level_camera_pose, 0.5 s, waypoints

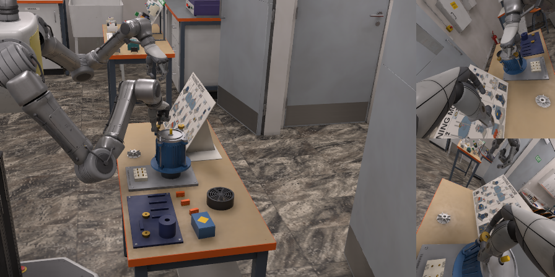R -170 768 1697, 1 100 3, 30 -4 95, 9, tips 17 33 121, 18 67 123, 7 49 68, -11 46 60. L -201 655 1966, -1 100 0, -78 -1 62, 18, tips 16 -27 122, 17 -75 123, 7 -47 80, -11 -43 71. Base. Camera 963, 2 43 90, 100 -4 0
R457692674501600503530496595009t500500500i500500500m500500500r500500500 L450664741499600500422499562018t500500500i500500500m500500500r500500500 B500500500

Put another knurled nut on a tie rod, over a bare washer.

R457692674501600503530496595017t499493500i499507500m500499500r500499500 L450664742
